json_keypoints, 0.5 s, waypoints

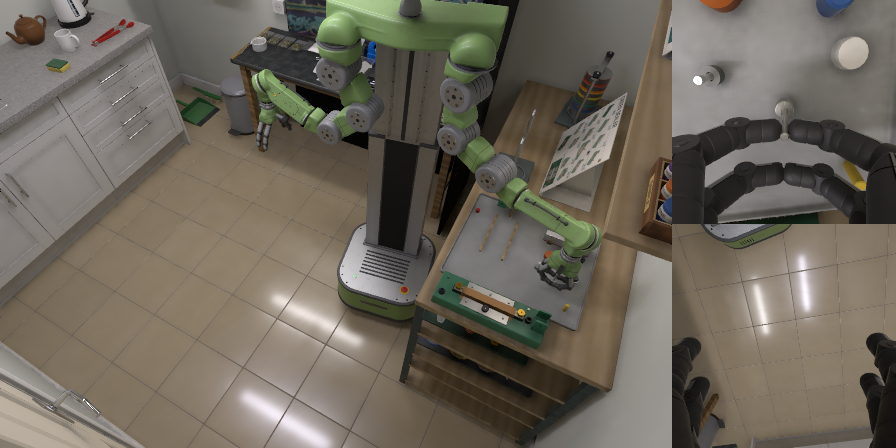R 21 -514 143, 0 0 -100, 95 -31 0, 126, tips 18 -74 147, 18 74 147, -18 74 147, -18 -74 147. L 308 620 45, 0 1 -100, 36 93 1, 2, tips 19 9 130, 18 -9 130, -18 -6 130, -18 7 129. Base. Camera 1246 241 1341, -57 -24 -79, -34 94 -4
{"right": {"points": [21.1, -513.6, 263.3, -48.2, -491.1, 143.2, 90.9, -536.0, 143.4], "thumb": [18.4, -73.9, 146.7], "index": [18.4, 73.7, 146.7], "middle": [-18.4, 73.7, 146.7], "ring": [-18.4, -73.7, 146.7]}, "left": {"points": [308.1, 619.4, 165.2, 312.4, 630.4, 45.3, 304.3, 609.7, 45.2], "thumb": [18.6, 9.1, 130.3], "index": [18.4, -9.1, 130.4], "middle": [-18.4, -6.4, 129.7], "ring": [-18.4, 6.9, 129.5]}, "base": [0.0, 0.0, 0.000]}

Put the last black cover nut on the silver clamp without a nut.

{"right": {"points": [21.4, -513.6, 263.3, -47.9, -491.0, 143.2, 91.1, -536.0, 143.5], "ring": [-18.4, -73.6, 146.7]}, "left": {"points": [308.3, 619.6, 164.3, 314.2, 634.5, 44.4, 303.1, 605.9, 44.3], "thumb": [18.6, 13.2, 130.9], "index": [18.4, -12.9, 130.8], "middle": [-18.4, -12.7, 130.1], "ring": [-18.4, 11.9, 129.9]}, "base": [0.1, -0.1, 0.000]}
